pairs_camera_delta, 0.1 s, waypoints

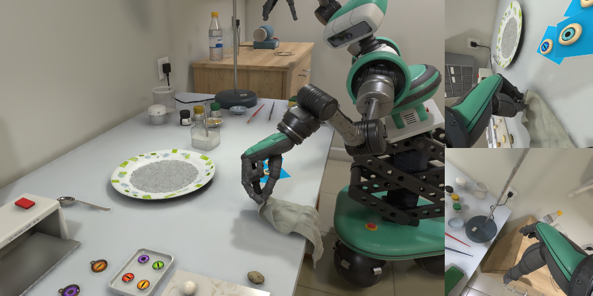R 224 -509 1316, 3 91 42, -93 -13 35, 96, tips 15 -12 123, 21 106 124, 4 106 125, -13 107 122, -28 104 102. L 75 101 692, -9 99 -10, 92 4 -38, 0, tips 15 -39 125, 24 -49 125, 3 -44 124, -10 -43 56, -22 -42 51. Camera 414, -3 -91 -42

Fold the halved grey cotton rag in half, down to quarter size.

R: position x=+0 y=+0 z=+0 | L: position x=-6 y=-1 z=+3 rotation rx=+0.3 ry=-0.2 rz=+0.7 thumb thumb_x=+2 thumb_y=-18 thumb_z=-7 index index_x=-4 index_y=+10 index_z=-4 middle middle_x=+2 middle_y=+5 middle_z=-3 ring ring_x=+0 ring_y=+0 ring_z=+0 little little_x=+0 little_y=+0 little_z=+0
